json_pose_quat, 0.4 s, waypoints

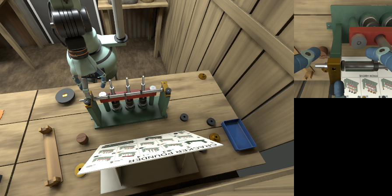R 358 53 213, 24 0 -97, 49 86 12, 74, tips 0 -48 146, 41 24 147, -37 13 145. Base. Camera 754 192 685, -55 14 -82, 19 98 4
{"arm": {"position": [0.358, 0.053, 0.213], "rotation": [0.119, 0.259, 0.958, 0.031], "gripper": 0.074, "thumb": [0.000, -0.048, 0.146], "index": [0.041, 0.024, 0.147], "middle": [-0.037, 0.013, 0.145]}, "base": [0.000, 0.000, 0.000]}

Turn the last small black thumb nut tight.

{"arm": {"position": [0.383, 0.036, 0.213], "rotation": [0.115, 0.257, 0.959, 0.031], "gripper": 0.081, "index": [0.042, 0.025, 0.147], "middle": [-0.042, 0.028, 0.147]}}
